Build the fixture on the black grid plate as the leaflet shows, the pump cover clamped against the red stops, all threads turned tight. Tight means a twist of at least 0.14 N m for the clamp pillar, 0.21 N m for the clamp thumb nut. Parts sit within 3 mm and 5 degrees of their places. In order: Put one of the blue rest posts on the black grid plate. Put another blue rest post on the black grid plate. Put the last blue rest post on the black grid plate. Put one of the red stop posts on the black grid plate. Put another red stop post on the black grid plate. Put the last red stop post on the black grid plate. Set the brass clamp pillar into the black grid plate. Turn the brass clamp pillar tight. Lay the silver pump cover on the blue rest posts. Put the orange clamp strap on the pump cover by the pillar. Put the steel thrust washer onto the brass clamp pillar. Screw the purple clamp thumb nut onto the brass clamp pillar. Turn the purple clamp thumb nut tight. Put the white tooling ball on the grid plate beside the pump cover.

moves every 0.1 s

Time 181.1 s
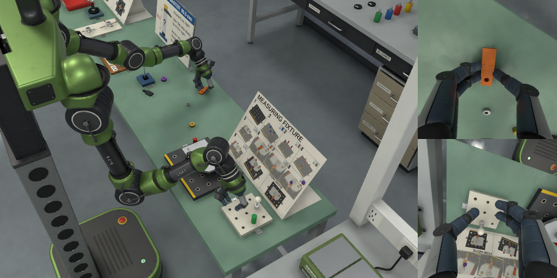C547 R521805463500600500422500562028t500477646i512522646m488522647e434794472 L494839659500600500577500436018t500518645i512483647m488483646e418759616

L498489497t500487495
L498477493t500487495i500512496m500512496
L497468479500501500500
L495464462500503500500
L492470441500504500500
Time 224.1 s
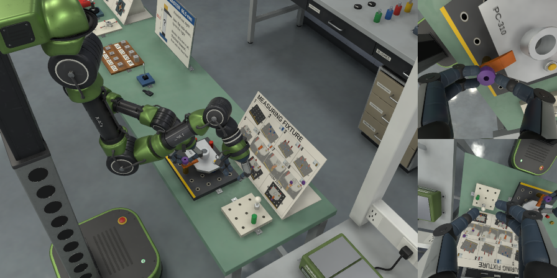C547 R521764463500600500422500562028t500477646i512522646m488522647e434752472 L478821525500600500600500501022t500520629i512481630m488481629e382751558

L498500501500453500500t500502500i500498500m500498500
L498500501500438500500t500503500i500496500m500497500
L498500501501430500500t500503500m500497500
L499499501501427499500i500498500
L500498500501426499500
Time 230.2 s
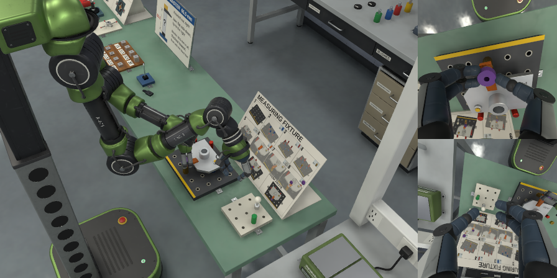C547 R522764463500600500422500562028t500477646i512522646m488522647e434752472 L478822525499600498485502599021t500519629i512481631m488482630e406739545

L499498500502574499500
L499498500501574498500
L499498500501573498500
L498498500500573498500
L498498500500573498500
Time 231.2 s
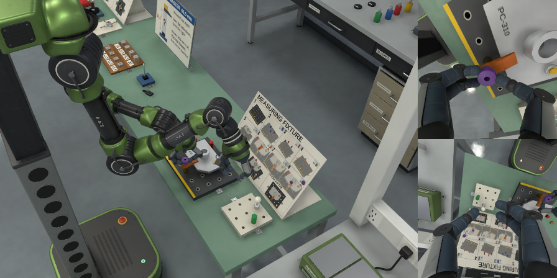C547 R521764463500600500422500562028t500477646i512522646m488522647e434752472 L478822525499600500600501501021t500520629i512481631m488482630e382751558

hold
hold
hold
Li500506498m500507496
Lt500494497i500504499m500505497
L499498501500497499500t500498499i500502499m500502499
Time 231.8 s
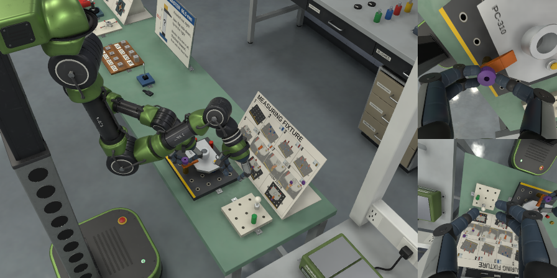C547 R521764463500600500422500562028t500477646i512522646m488522647e434752472 L478822525499600500600501496021t500519629i512481631m488482631e382751558

L499498501500490499500t500501500i500499500m500499500
L498499501500472500500t500502500i500498500m500498500
L498499501500453500500t500503500i500496500m500496500
L498499501500438500500t500504500i500496500m500496500
L499499501501430499500
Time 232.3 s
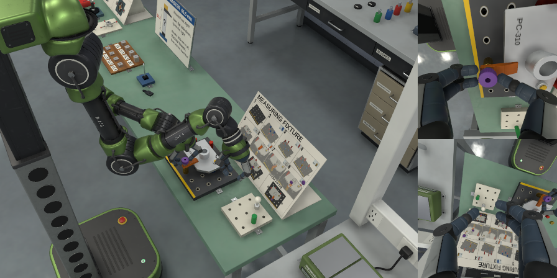C547 R521764463500600500422500562028t500477646i512522646m488522647e434752472 L477822525498600499590502543030t500524630i512477631m488478631e385750556

L500498500501427498500t500502499m500498500
L500498500502426498500t500501500
L500498501502425499500m500499500
L500498501501425500500
L499498501501426500500t500499500
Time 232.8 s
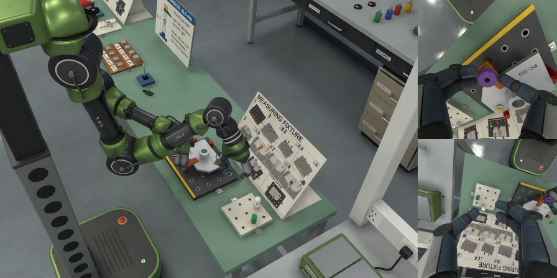C547 R522764463500600500422500562028t500477646i512522646m488522647e434752472 L477822525500600499514501599032t500526630i512476631m488476631e399744547

L498498501501426501500
L498498501501426501500
L498498501500426501500
L498497501500426501500
L498498501500426501500
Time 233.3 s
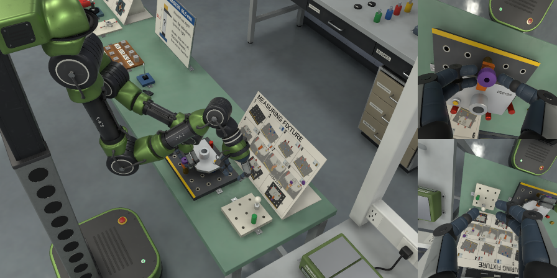C547 R522764463500600500422500562028t500477646i512522646m488522647e434752472 L477822525502600500425501567032t500525630i512476631m488476631e414734544

L498498501500425502500
L498498500499425501500
L498498500499425501500
L498498500499426501500
L498499500499426501500
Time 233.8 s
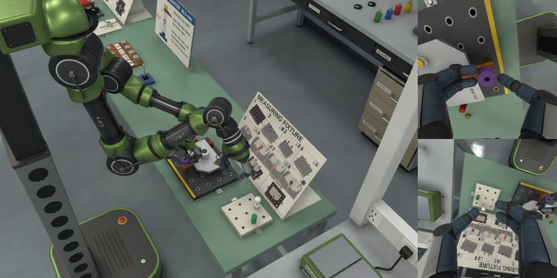C547 R522764463500600500422500562028t500477646i512522646m488522647e434752472 L478822525501600501403501475032t500525630i512476631m488476631e417734550

L498499500499426500500
L498499500499426500500
L498499500498425500500
L498499500498425499500
L499499500498425499500
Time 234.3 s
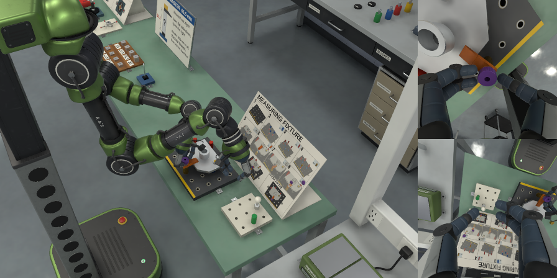C547 R521764463500600500422500562028t500477646i512522646m488522647e434752472 L477822525500600501468501405032t500525630i512476631m488476631e403744558

L499498499499425499500
L499498500499426499500
L499498499499426499500
L500499500499428498500
L500498499499440497500
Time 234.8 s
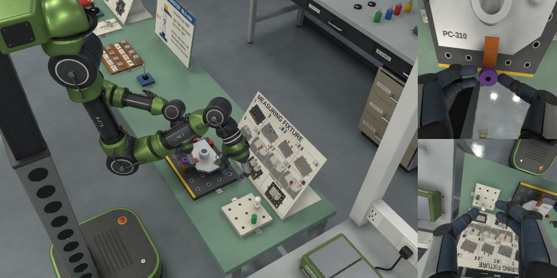C547 R521764463500600500422500562028t500477646i512522646m488522647e434752472 L477822525498600501561502420032t500525630i512476631m488476631e387750560

L500498499500455497500
L500498499500473497500
L500499500500486498500
hold
hold
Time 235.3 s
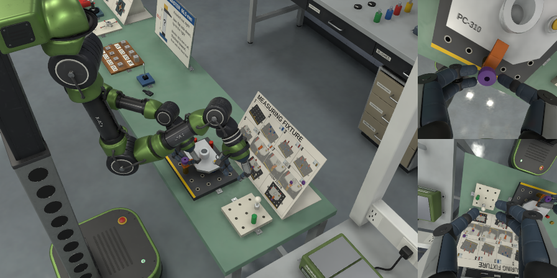C547 R521764463500600500422500562028t500477646i512522646m488522647e434752472 L478822525500600500582500443032t500525630i512476631m488476631e382751560

hold
hold
L499499500500502500500t500496500i500505500m500505500
L499499500500504500500t500495500
L499499500500510500500t500495500i500505500m500505500
L499500500500518500500i500505500m500505500
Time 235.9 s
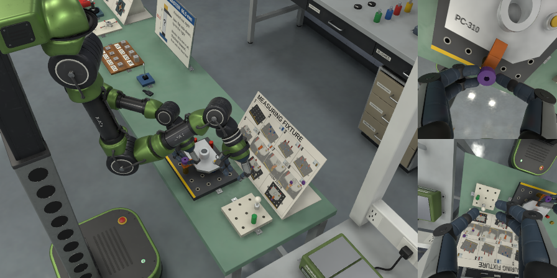C547 R521764463500600500422500562028t500477646i512522646m488522647e434752472 L478821525500600500579500439023t500521630i512480631m488481631e382751560

L498500500500534500500t500500499i500501500m500505500
L498500500500550500500t500498499i500502499m500501499
L498500500500563500500t500494497i500504498m500502498
L499500500499570500500t500490495i500506497m500503497
L499499499498573500500
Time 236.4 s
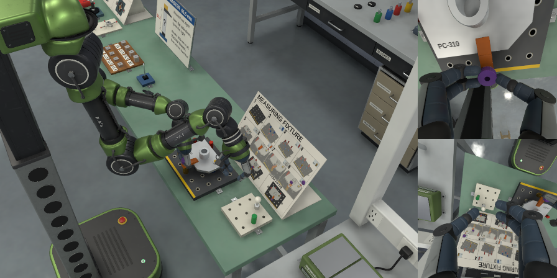C547 R522764463500600500422500562028t500477646i512522646m488522647e434752472 L477822525500600502521502402021t500520629i512481631m488483630e389749560

L499499500498573500500i500506497m500505498
L498498500498573500500
L498498500499573501500i500507497
L498498500499573501500
L498498500500573501500
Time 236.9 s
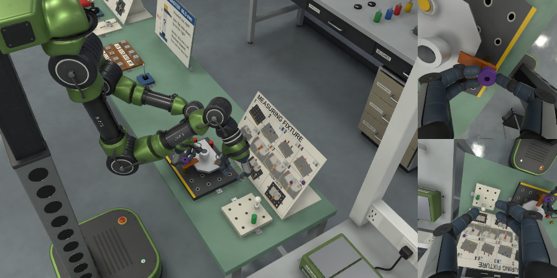C547 R522764463500600500422500562028t500477646i512522646m488522647e434752472 L477822525501600501431501427021t500520629i512481630m488483630e406742557

L498498500500573501500
L498498500500574501500
L498498500501574502500
L498498500501574501500
L498498500501573501500
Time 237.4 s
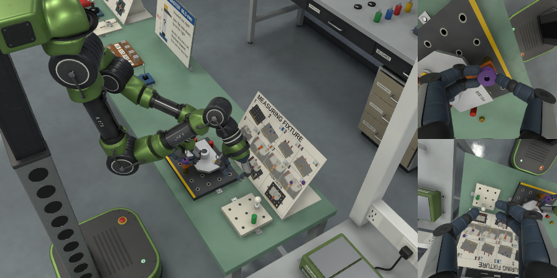C547 R522764463500600500422500562028t500477646i512522646m488522647e434752472 L478822525501600499401501516021t500520629i512481631m488483630e418732549

L498498500501573501500
L498498501501573501500
L498498501502574500500
L498498501502574499500
L498498501502574499500
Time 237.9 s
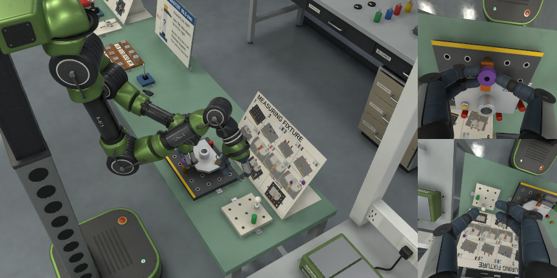C547 R522764463500600500422500562028t500477646i512522646m488522647e434752472 L478822525500600498457502590021t500520629i512481631m488483630e413735544

L498498501502574499500
L498498501502574499500
L498498501501574499500
L498498501501574498500
L498498501501574498500
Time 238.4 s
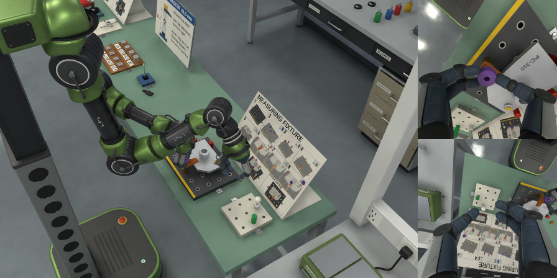C547 R522764463500600500422500562028t500477646i512522646m488522647e434752472 L478822525498600498550502587021t500520629i512481631m488483630e397745548

L498498501501574497500
L498498501501574497500
L499498501500572497500
L499498501500560497500
L500498501500545497500
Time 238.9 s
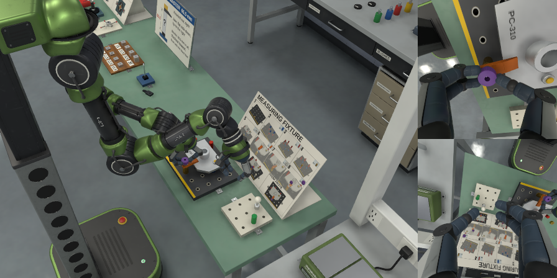C547 R522764463500600500422500562028t500477646i512522646m488522647e434752472 L478822525497600500599503514021t500520629i512482631m488483630e384750556

L500498501500527497500
L500498501499514497500
hold
hold
hold
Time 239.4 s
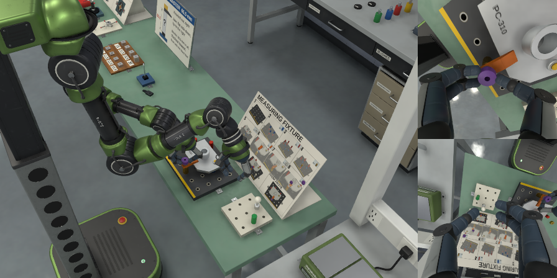C547 R521764463500600500422500562028t500477646i512522646m488522647e434752472 L478822525499600500600501496021t500520629i512482631m488483630e382751558

hold
L500498501500497499500t500494497i500505497m500504498
L499498501500490499500t500498499i500502499m500501499
L499498501500472499500t500501500i500499500m500499500
L499499501500453499500t500502500i500498500m500498500
L499499501500437499500t500503500i500496500m500496500
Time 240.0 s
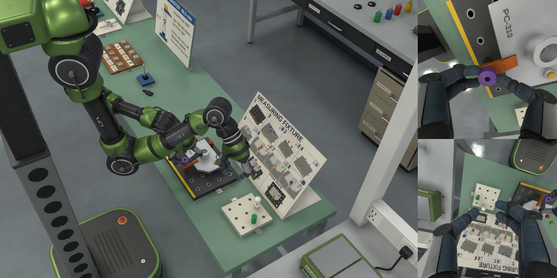C547 R522764463500600500422500562028t500477646i512522646m488522647e434752472 L477822525498600500598501518024t500522629i512481631m488482630e383751557

L499499501500429499500t500503500i500496500m500496500
L500498501501427498500
L500497501501426499500i500498500m500498500
L500497501502426499500m500498500
L500498501501426500500m500498500
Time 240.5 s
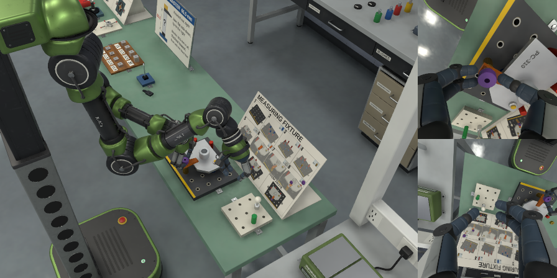C547 R521764463500600500422500562028t500477646i512522646m488522647e434752472 L477822525500600499542502591031t500525629i512477631m488478630e395745549

L499498501501426500500
L499498501501426501500
L498497501501426501500
L498497500501426501500
L498498501500426501500
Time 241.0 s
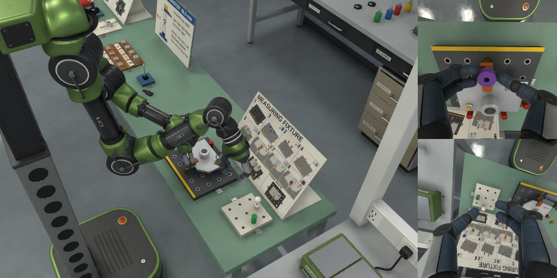C547 R522764463500600500422500562028t500477646i512522646m488522647e434752472 L477822525501600499448501585032t500525629i512476631m488476630e412735544

L498498500500426501500
L498498501500425501500
L499498500499425501500
L498499500499425501500
L498499500499426501500
